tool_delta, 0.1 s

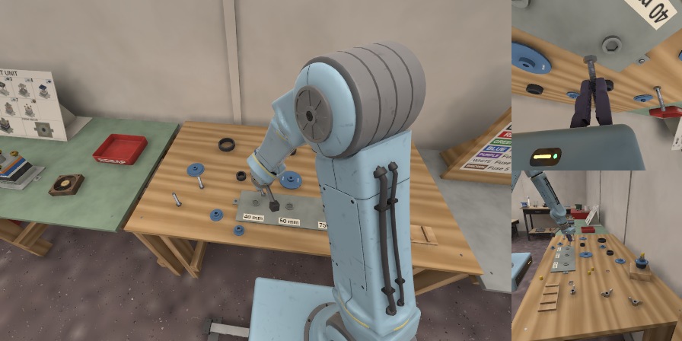R 13 574 425, -7 95 32, -82 12 -56, 8. Base. Camera 653, 0 76 66, 100 0 0

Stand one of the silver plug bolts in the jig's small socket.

R504511495500477511492 B500500500
